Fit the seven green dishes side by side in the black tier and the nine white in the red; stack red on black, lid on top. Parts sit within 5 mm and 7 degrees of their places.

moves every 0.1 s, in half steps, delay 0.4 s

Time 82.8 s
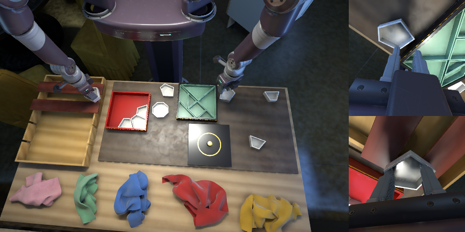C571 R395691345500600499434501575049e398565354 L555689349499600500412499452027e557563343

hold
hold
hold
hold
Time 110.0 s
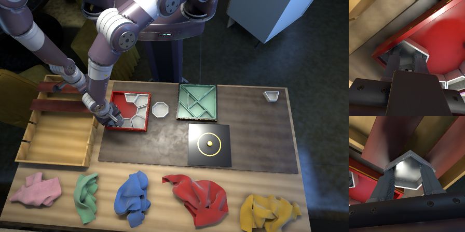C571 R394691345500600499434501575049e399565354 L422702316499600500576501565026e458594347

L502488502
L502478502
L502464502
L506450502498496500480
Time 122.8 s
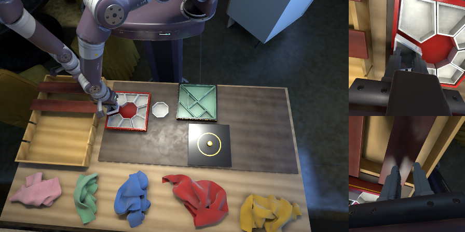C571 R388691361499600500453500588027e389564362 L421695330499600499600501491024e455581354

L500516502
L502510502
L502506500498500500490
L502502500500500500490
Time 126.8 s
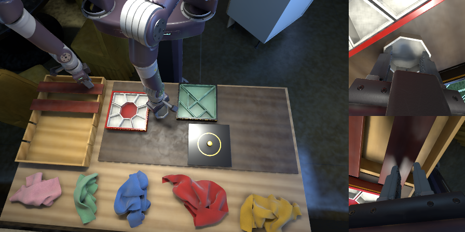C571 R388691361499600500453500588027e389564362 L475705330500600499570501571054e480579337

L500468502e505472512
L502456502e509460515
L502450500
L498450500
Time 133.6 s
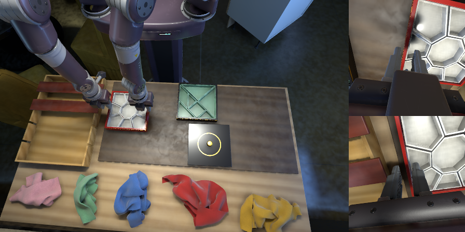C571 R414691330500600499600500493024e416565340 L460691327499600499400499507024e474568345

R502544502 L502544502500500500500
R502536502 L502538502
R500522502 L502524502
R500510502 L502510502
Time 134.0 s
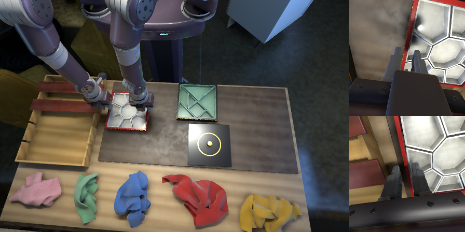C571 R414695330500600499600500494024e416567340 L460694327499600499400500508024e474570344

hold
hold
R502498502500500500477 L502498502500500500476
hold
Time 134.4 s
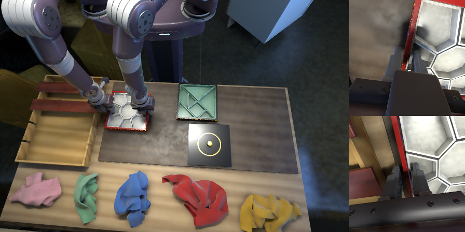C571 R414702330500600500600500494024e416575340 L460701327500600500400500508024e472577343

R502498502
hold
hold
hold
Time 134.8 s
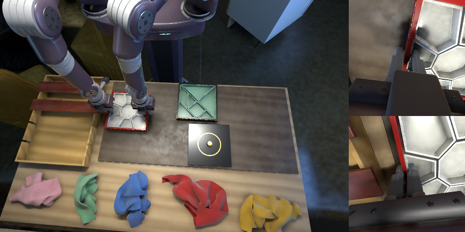C571 R414702330500600500600500494009e415576340 L460701327500600499400500508009e472577343

hold
hold
hold
hold
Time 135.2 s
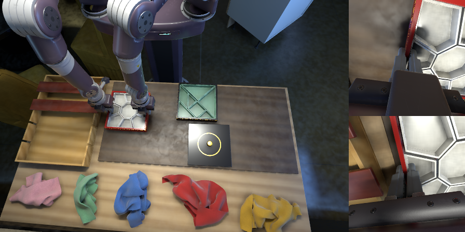C571 R414702330500600499600500493009e415576340 L460701327499600499400499507009e472577343

hold
hold
hold
hold
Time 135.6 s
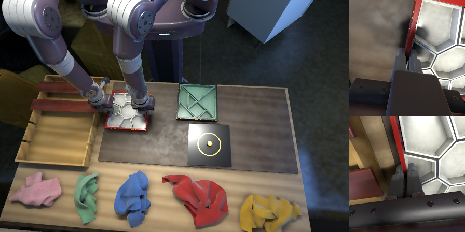C571 R414702330500600500600500493009e415576340 L460701327499600499400499507009e472577343

hold
hold
hold
hold
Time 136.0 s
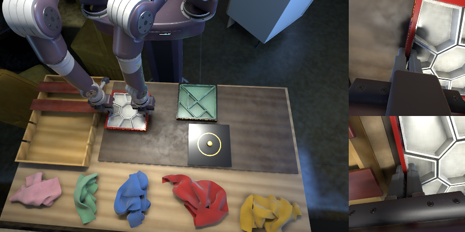C571 R414702330500600500600500493009e415576340 L460701327499600499400499507009e472577343

hold
hold
hold
hold
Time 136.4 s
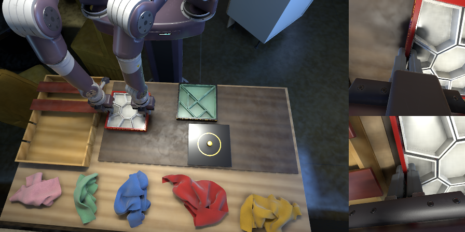C571 R414702330500600500600500493009e415576340 L460701327499600499400499507009e472577343

hold
hold
hold
hold
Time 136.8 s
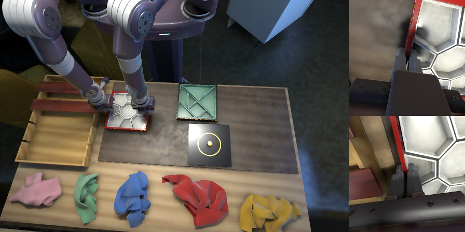C571 R414702330500600500600500493009e415576340 L460701327499600499400499507009e472577343

hold
hold
hold
hold
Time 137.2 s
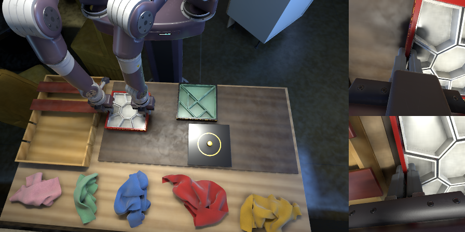C571 R414702330500600500600500493009e415576340 L460701327499600499400499507009e472577343

hold
hold
hold
hold
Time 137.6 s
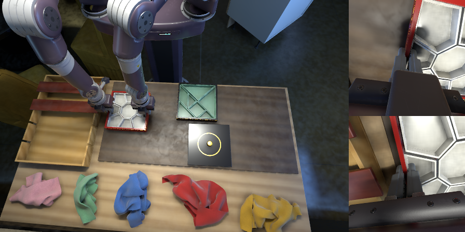C571 R414702330500600500600500493009e415576340 L460701327499600499400499507009e472577343

hold
hold
hold
hold
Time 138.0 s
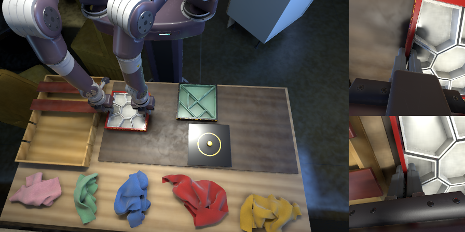C571 R414702330500600500600500493009e415576340 L460701327499600499400499507009e472577343

hold
hold
hold
hold
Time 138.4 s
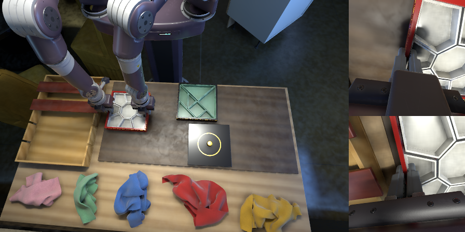C571 R414702330500600500600500493009e415576340 L460701327499600499400499507009e472577343

hold
hold
hold
hold
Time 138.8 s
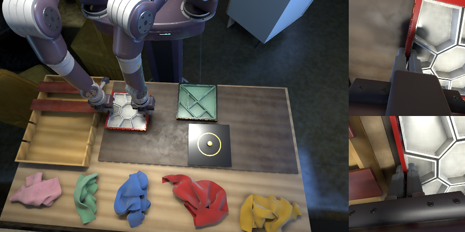C571 R414702330500600500600500493009e415576340 L460701327499600499400499507009e472577343

hold
hold
hold
hold
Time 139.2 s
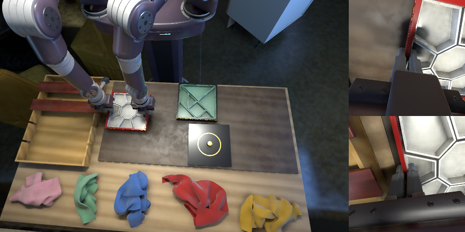C571 R414702330500600500600500493009e415576340 L460701327499600499400499507009e472577343

hold
hold
hold
hold
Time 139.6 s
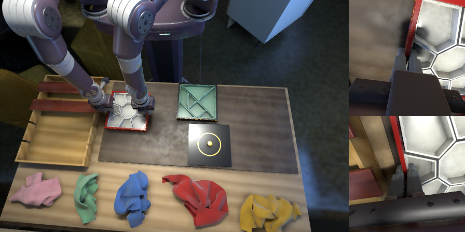C571 R414702330500600500600500493009e415576340 L460701327499600499400499507009e472577343

hold
hold
hold
hold
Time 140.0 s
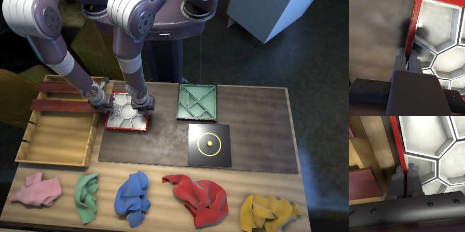C571 R414702330500600500600500493009e415576340 L460701327499600499400499507009e472577343

R502498500e500500502
Re503504524
Re506506540 L502498502
R500492500e500496502 L502492502
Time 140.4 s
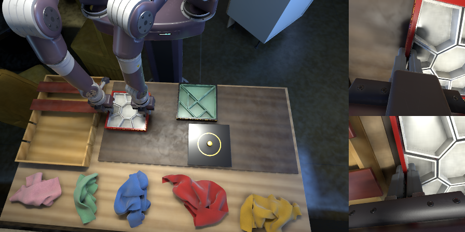C571 R414702330500600500600500493009e415576340 L460701327499600499400499507009e472577343

R500486502 L502486502
R502472502 L502472502
R502458502 L502458502
R502450502 L502450502
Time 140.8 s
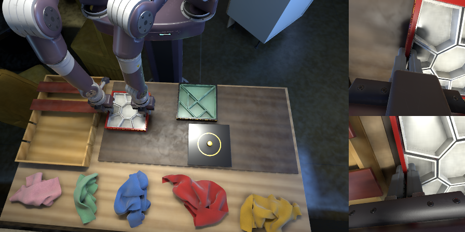C571 R414702330500600500600500494009e415576340 L460701327499600499400499507009e472577343

R502452502 L502452502
R510462503 L512462503
R522472503e518476507 L522472503
R540484506e532488510 L540484508
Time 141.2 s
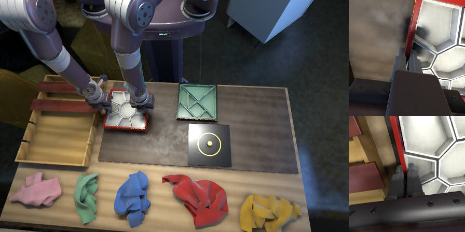C571 R414696330500600500600500494009e416571340 L460695327499600499400499507009e473573343

R554492509e545494510 L556492509
R561494511e551498511 L561496511
R561494511e551498513 L563494511
R562496509e551498513 L561496511
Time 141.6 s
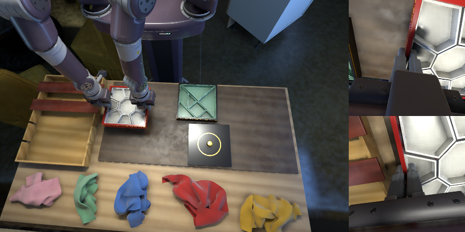C571 R417689330500600500600500493009e417563340 L463688328499600499400499507009e476565345

R560496509498498500500e551498513 L561496511
R560496509e551498513 L559496511
R560496509e549498513 L561496511
R560496509e549500513 L561496511e543496482
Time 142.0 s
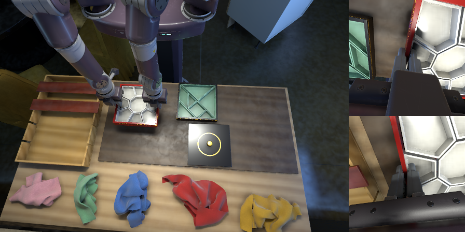C571 R431689332500600500600500493009e428562341 L476688329499600499400499508009e483563343

R560496509e527498512 L561496511e543496482
R560496509 L561496511
R560496509 L559496513
R560496509 L559496513
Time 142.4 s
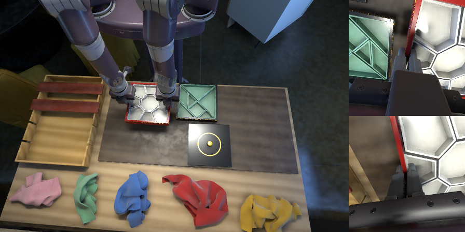C571 R444689334501600500600499493009e440562343 L489688331499600498400499508009e492562340

R560496509 L559496511
R558496509 L559496511
R558494507 L559496513
R558494509 L559496513
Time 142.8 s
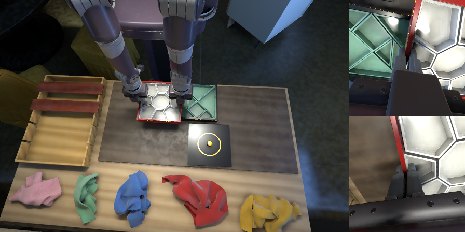C571 R457689336501600501600499493009e451562344 L503688333499600498400499508009e502562336

R558496509 L559496511
R558496507 L559496511
R558496505e469532600 L559494511
R558494505 L559496511
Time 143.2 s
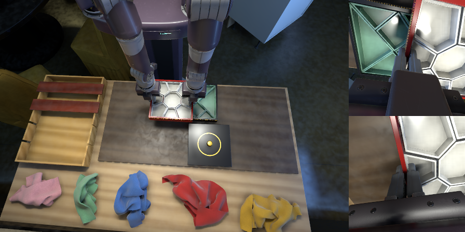C571 R470689338501600501600499493009e463562345 L516688335499600498400499508009e515562335

R557490513 L559496515
R561488511 L562494509
R560498507 L562500509
R546504506 L546504508
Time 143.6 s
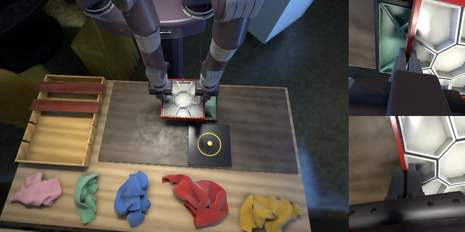C571 R485690340504600501600496495009e473564351 L531689337500600499400500507009e531562336

R528504506 L528504506
R512502503 L512500505
hold
L498496504
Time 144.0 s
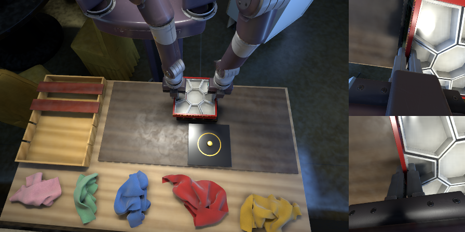C571 R497689342500600500600500494009e478566357 L543689339499600498400500507009e542562339

hold
hold
hold
hold
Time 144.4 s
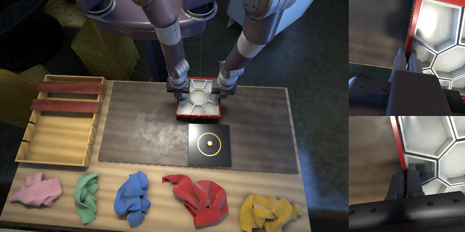C571 R500690342501600501600499494009e480568358 L545690339500600499400500507009e545563340

hold
hold
hold
hold
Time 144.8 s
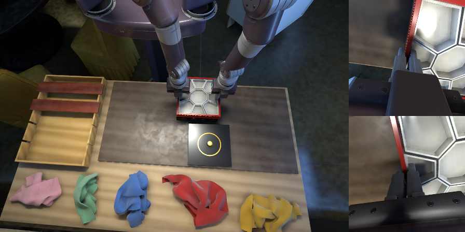C571 R500690342501600501600499494009e480568358 L546690339500600499400500507009e545563340

hold
hold
hold
R498504500 L498502500
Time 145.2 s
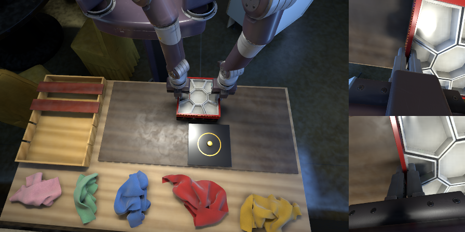C571 R500690342501600500600499494009e480568358 L546690339500600499400500507009e545563340

R498512500 L498510500
R498512500500500500500 L498510500500500498500
R498508500 L498506502
R498506502 L498504502
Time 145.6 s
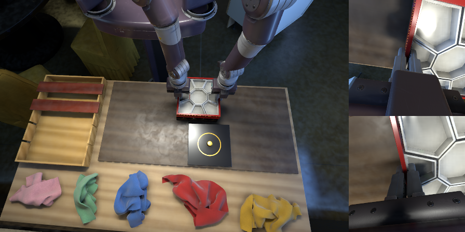C571 R500691342501600500600499494009e480568358 L546690339500600499400500507009e545563340

R498506504 L498506504
R498502502
hold
hold
